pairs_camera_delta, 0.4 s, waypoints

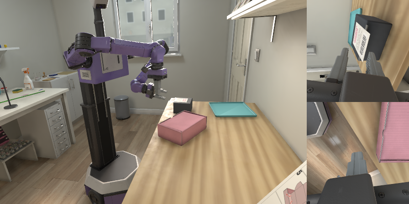R 24 -58 1018, 5 94 33, 83 14 -54, 0. L 74 -47 1272, 93 31 -20, -21 89 40, 37. Base. Camera 1305, -5 -94 -33

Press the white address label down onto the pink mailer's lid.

R: position x=+0 y=+0 z=+0 | L: position x=+40 y=+23 z=-4 rotation rx=+0.1 ry=+0.0 rz=+0.1 | base forward=+0 left=+0 turn_left=+0.0
